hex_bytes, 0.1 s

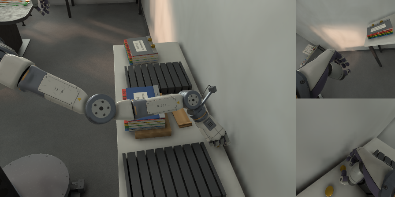R 279 783 658, 29 94 18, 59 -2 -81, 20, tips 17 22 107, 17 71 108, 6 44 74, -10 40 66, -22 39 59. L -545 535 1319, 11 99 13, -67 17 -73, 10, tips 15 -35 124, 21 -59 126, 4 -60 125, -12 -60 121, -28 -62 109. Base. Camera 818, 0 65 76, 100 0 0

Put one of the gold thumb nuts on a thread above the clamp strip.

7FC801806800800800CA8800800800800800800800800800800800800800800800800800800800800800E4F800800800800800800800800800800800800800800800800800800
